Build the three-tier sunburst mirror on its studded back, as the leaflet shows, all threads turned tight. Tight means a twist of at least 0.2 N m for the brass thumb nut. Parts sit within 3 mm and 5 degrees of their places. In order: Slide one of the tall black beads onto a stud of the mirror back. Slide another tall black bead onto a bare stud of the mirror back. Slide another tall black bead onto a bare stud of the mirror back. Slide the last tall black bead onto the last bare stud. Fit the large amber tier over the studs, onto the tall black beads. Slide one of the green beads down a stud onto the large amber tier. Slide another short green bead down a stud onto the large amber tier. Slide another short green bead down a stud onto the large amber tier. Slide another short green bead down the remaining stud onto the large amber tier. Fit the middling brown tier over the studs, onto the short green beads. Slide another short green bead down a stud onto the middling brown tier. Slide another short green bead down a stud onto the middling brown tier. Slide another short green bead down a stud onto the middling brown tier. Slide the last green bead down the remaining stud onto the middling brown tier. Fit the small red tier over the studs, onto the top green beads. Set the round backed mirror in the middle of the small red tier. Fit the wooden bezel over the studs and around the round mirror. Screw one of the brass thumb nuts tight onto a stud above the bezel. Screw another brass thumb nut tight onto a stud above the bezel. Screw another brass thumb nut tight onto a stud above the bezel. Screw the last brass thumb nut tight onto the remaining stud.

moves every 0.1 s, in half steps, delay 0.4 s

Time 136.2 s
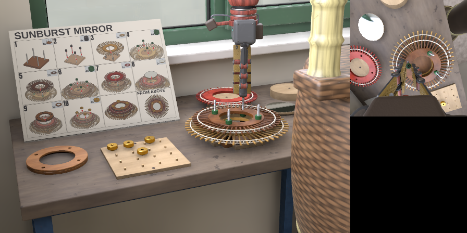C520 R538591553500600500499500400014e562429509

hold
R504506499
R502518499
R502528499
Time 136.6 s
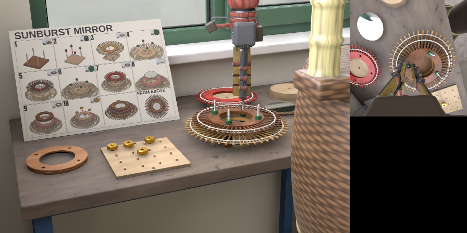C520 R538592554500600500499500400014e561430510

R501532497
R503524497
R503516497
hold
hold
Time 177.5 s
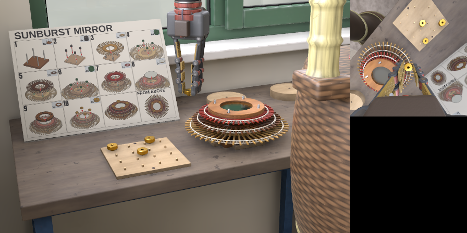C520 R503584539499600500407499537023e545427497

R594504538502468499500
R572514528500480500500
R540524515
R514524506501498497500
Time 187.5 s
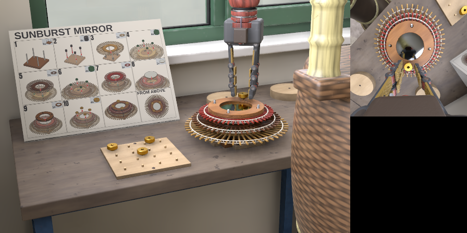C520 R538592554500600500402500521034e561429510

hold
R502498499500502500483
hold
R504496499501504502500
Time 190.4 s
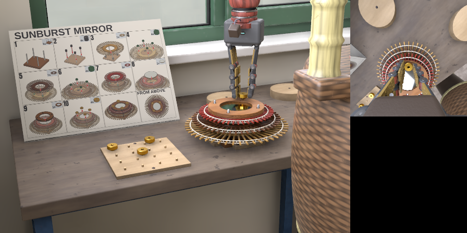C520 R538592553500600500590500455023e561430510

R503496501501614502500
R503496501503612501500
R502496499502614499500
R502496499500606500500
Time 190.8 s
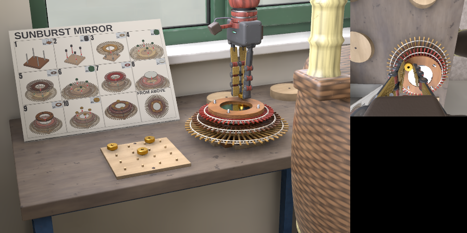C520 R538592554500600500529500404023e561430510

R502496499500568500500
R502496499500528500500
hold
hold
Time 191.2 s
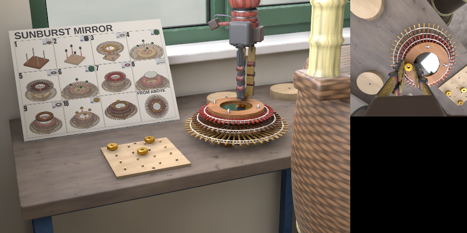C520 R538592554500600500450500413023e561430510

R502496499502498499510
R502496499502490499500
R502496499500452500500
R502496499500412500500
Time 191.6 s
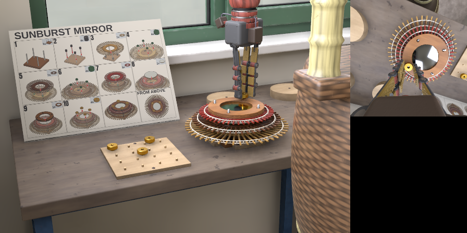C520 R538592554500600500426500433023e561430510

R503498497500390500500
R503498497500386500500
R503496497500386500500
R504496499500386500500
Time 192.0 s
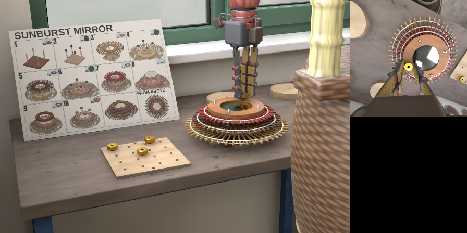C520 R538592554500600500436500423029e561429510

R504496499500386500500
R502498499500386500500
R501498497500386500500
R501498497500386500500
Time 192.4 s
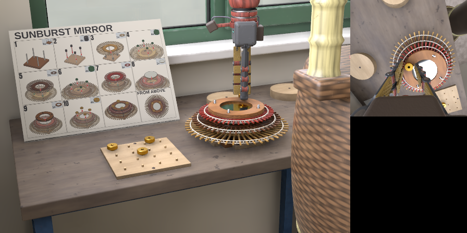C520 R538592554500600500510500401033e561429510

R503496497500386500500
R504496499500386500500
R504496499500386500500
R502498499500386500500
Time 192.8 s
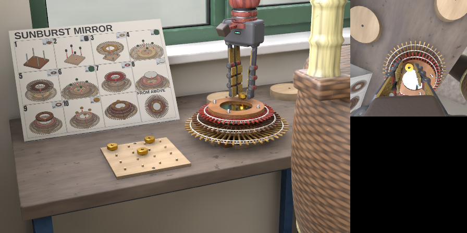C520 R538592554500600500580500440033e561429510

R502498499500386500500
R502498499500386500500
R502496499500386500500
R501496497502386499500
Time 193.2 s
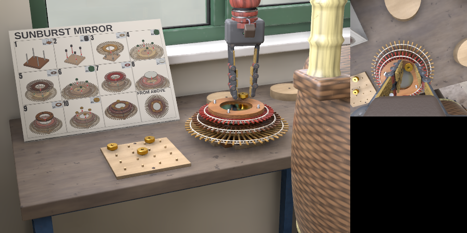C520 R538592554500600500599500517033e562429510

R501496497502386499500
R503496497500386500500
R504496499500386500500
R502498499500386500500
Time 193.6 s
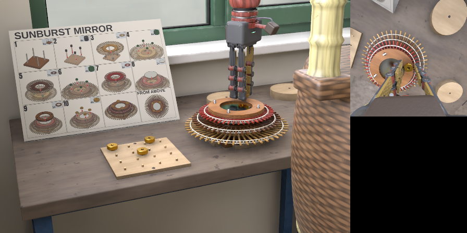C520 R538592554500600500555501583033e562430510

R502498499500386500500
R502496499500386500500
R502496499500386500500
R501496497500386500500
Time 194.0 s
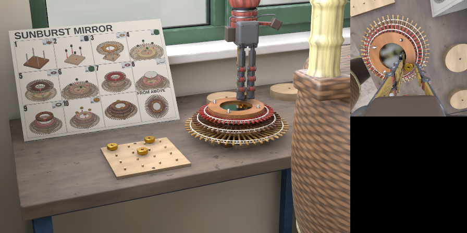C520 R538592554500600500477500597033e562429510

R501498497500386500500
R502496499501394502500
R502496499501432502500
R504496499500472500500
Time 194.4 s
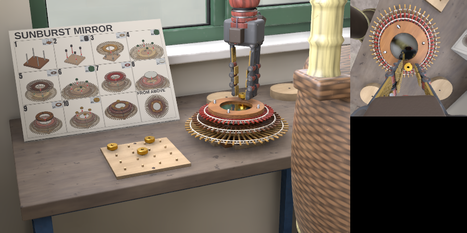C520 R538592554500600500413500549033e561430510

hold
hold
R501498497501502502484
R501498497501504502500
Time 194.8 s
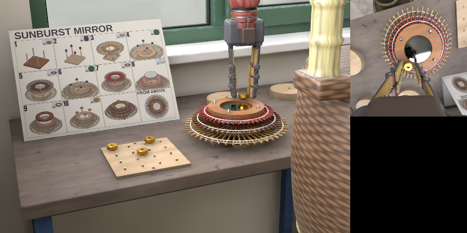C520 R538592554500600500402500482033e561429510

R504496499500504500500
R502496499500512500500
R502496499500548500500
R501498497500588500500
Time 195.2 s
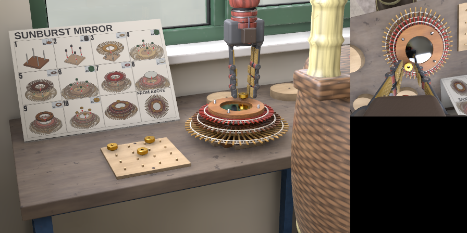C520 R538592554500600500402500480033e561430510

R503496497500610500500
R501498497500614500500
R501498497500614500500
R501498497500614500493
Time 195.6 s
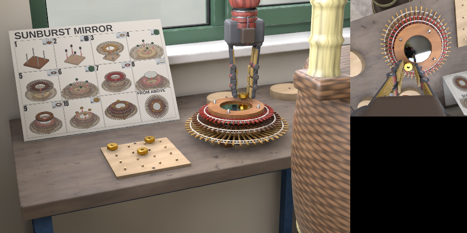C520 R538592554500600500400500495026e561430510

R501498497500614500504
R502498499500614500500
R500498500500614500500
R500496500501614502500
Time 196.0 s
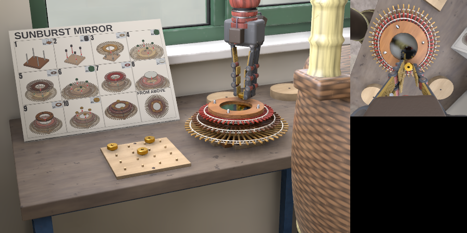C520 R538592554500600500427500568023e561429510

R500498500501614502500
R500498500501614502500
R500498500500614500500
R501498502500614500500
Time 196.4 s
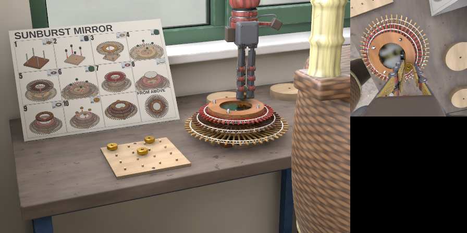C520 R539592554500600500499500600023e561430510

R501498502501614502500
R501498502503614501500
R501498502503614501500
R501498502502614499500
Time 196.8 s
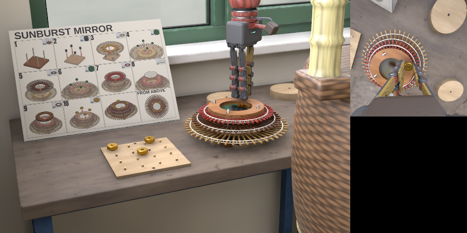C520 R538592553500600500572500569023e561430510

R501496504502614499500
R503496503503614501500
R503498503503614501500
R503496503503614501500
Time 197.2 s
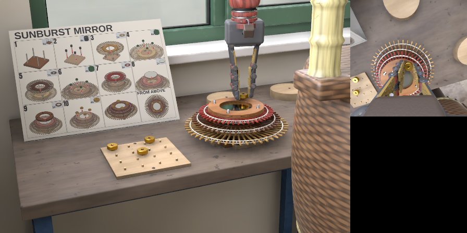C520 R538592553500600500600500495023e561430510

R503498501500614500500
R503498501500614500500
R503496501502614499500
R503496501502614499500
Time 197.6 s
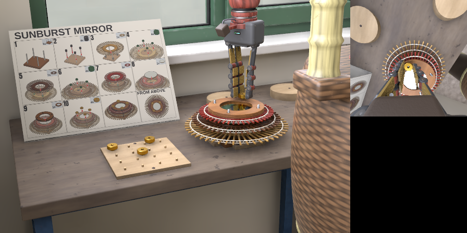C520 R538592553500600500565500424023e561430510

R503496501502614499500
R502496499502606499500
R502496499502568499500
R502496499502528499500
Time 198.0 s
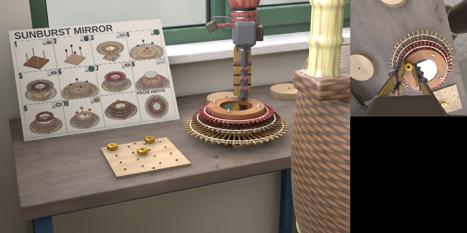C520 R538592554500600499489499401023e561430510

hold
hold
R504496499501498502510
R504496499501490502500
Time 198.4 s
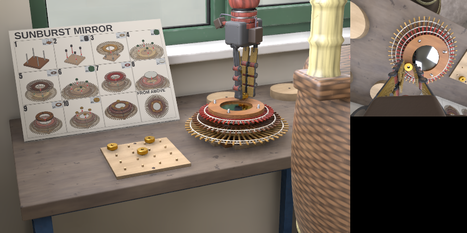C520 R538592554500600500428500431023e561430510

R502496499500452500500
R502496499500412500500
R504498499500390500500
R503498497500386500500
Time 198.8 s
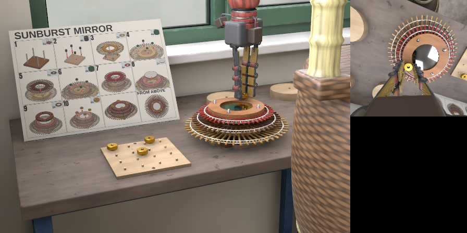C520 R538592554500600500426500432023e561430510

R503498497500386500500
R501496497500386500500
R502496499500386500500
R502496499500386500500
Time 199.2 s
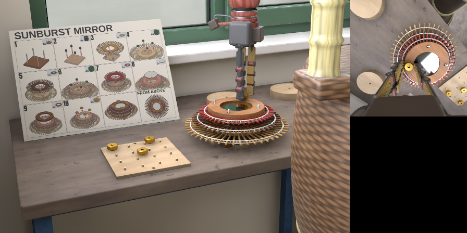C520 R538592554500600500470500405033e562430510

R502498499500386500500
R504498499500384500500
R504496499500384500500
R501496497500386500500
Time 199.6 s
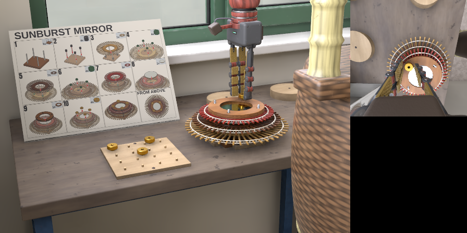C520 R538592554500600500549500413033e561430510

R501496497500386500500
R501498497500386500500
R504498499500386500500
R504496499500386500500
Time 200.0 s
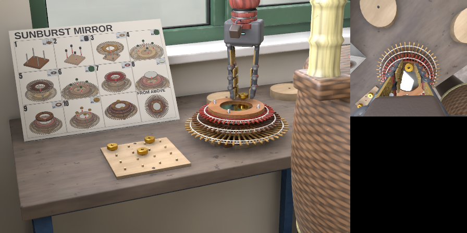C520 R538592554500600500597500477033e561430510

R502496499500386500500
R502496499500386500500
R501498497500386500500
R502498499500386500500
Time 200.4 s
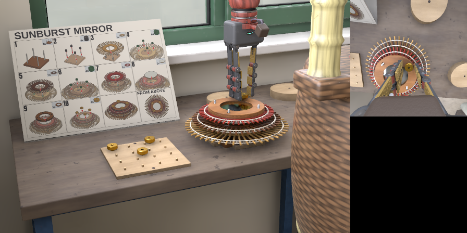C520 R538592554500600500583500555033e561430510

R502496499500384500500
R502496499500384500500
R503496497500386500500
R503498497500386500500
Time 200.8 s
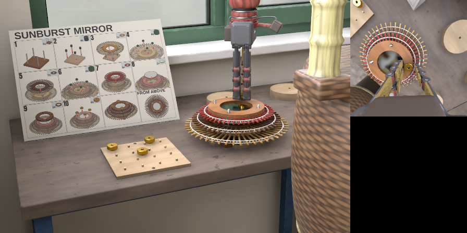C520 R538592554500600500517500599033e561430510

R502496499501386502500
R502496499501386502500
R502496499500386500500
R503498497500392500500
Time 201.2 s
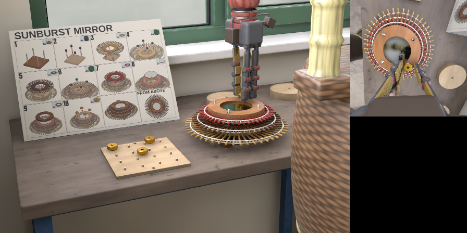C520 R538592554500600500439500579033e561430510

R501498497500432500500
R501496497500474500500
R502496499
hold
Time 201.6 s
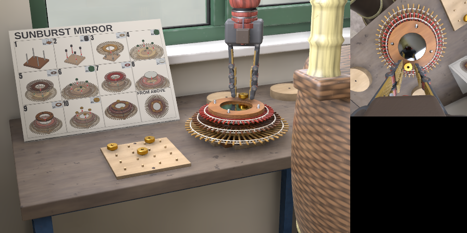C520 R538592554500600500400500510033e561430510

hold
hold
R501496497500500500484
R501496497500502500500
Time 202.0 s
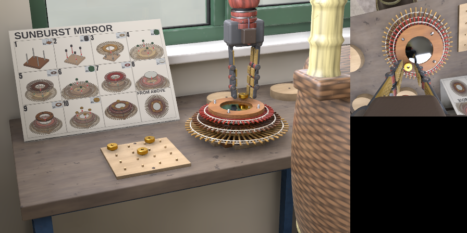C520 R538592554500600500402500479033e561430510

R502496499501504502500
R504498499501512502500
R504498499500548500500
R503498497500588500500
R502498499500610500500
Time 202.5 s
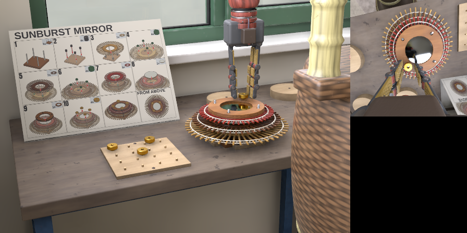C520 R538592554500600500402500480033e561430510

R502498499500614500493
R501498497500614500504
R501498497500614500500
R501498497500614500500
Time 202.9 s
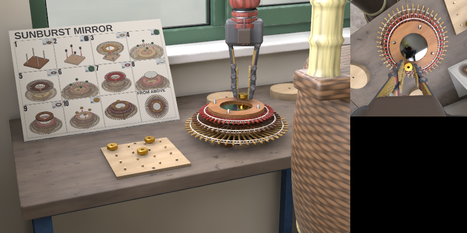C520 R538592554500600500403500522023e561430510

R501498497500614500500
R499498498500614500500
R499498498501614502500
R500498500501614502500
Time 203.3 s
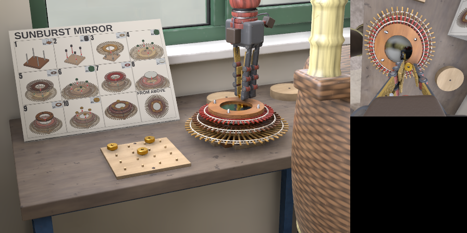C520 R538592554500600500450500586023e561430510

R500498500501614502500
R500498500501614502500
R500498500501614502500
R500498500501614502500
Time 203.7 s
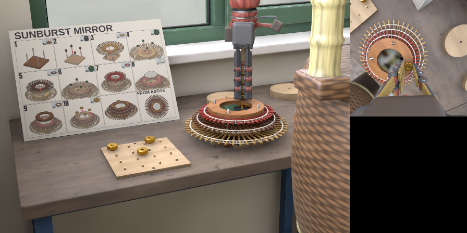C520 R538592554500600500528500596023e561430510

R501498502501614502500
R501498502501614502500
R501498502501614502500
R501498502501614502500
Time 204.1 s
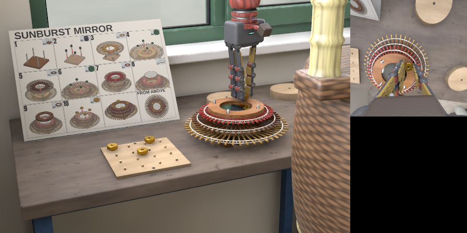C520 R538592553500600500589500545023e561430510

R501498502501614502500
R501498502502614499500
R503498501502614499500
R503498501502614499500
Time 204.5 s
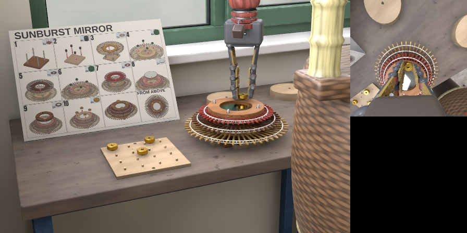C520 R538592553500600500594500466023e561430510

R503498501503614501500
R503498501503614501500
R503498501503614501500
R503498501500614500500
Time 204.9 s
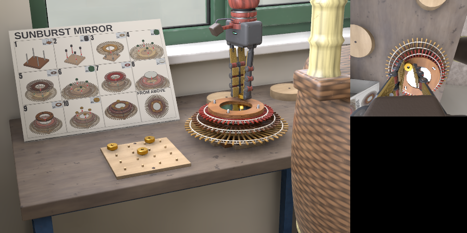C520 R538592553500600499539499408023e561430511

R503498501500608500500
R504498501500570500500
R504496501502528499500
hold
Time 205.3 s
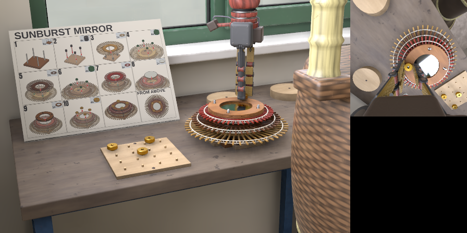C520 R538592554500600500460500408023e561430510

hold
R502496499500498500510
R502496499500490500500
R502496499502452499500
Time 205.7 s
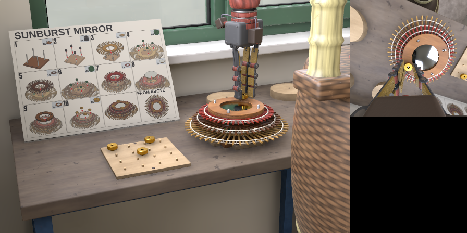C520 R538592554500600500426500433023e561430511

R502496499502410499500
R504498499500390500500
R504498499500386500500
R504498499500386500500
R501496497500386500500
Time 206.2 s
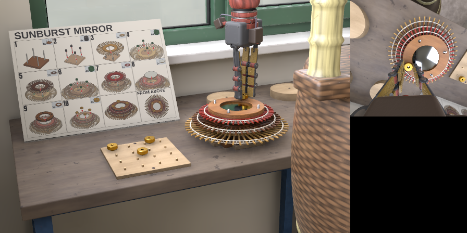C520 R538592554500600500436500423027e561430510

R501496497500386500500
R501496497500386500500
R504498499500386500500
R504498499500386500500
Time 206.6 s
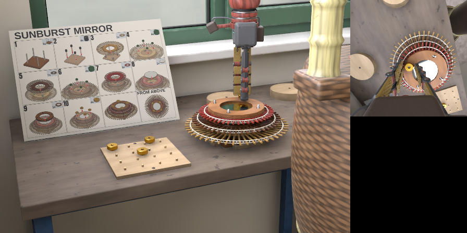C520 R538592554500600500511500401033e561430510

R502498499500386500500
R502496499500386500500
R502496499500386500500
R501496497500386500500
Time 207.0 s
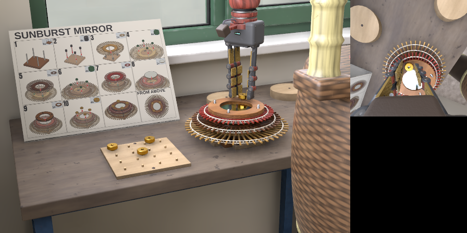C520 R538592554500600500580500440033e561430510

R501496497500386500500
R504496499500386500500
R504498499500386500500
R502498499502386499500
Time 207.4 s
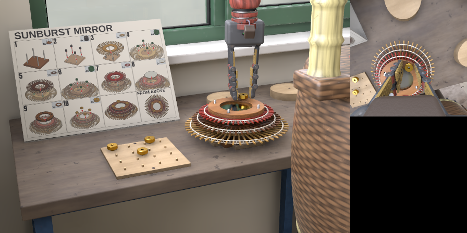C520 R538592554500600500599500517033e561430510

R502498499502386499500
R502496499500386500500
R501496497500386500500
R501496497500386500500
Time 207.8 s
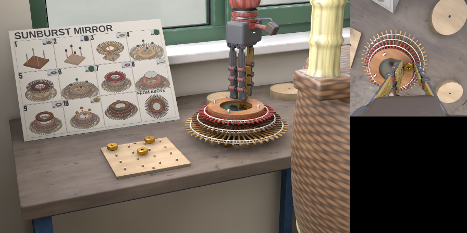C520 R538592554500600500555501584033e562430511

R501496497500386500500
R502496499500386500500
R502498499500386500500
R504498499500386500500
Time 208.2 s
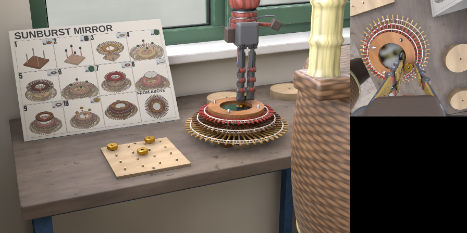C520 R538592554500600500477500597033e561430511

R504496499500386500500
R502496499501392502500
R501496497501430502500
hold
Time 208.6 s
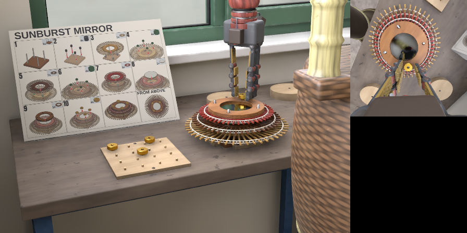C520 R538592554500600500413500549033e561430511

R504496499500496500500
hold
R502498499500500500479
R501498497500502500500
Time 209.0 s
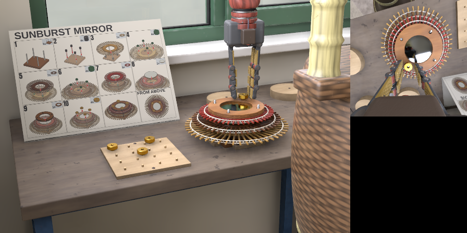C520 R538592554500600500402500481033e561430510

hold
R501496497500504500500
R502496499500512500500
R502496499500550500500
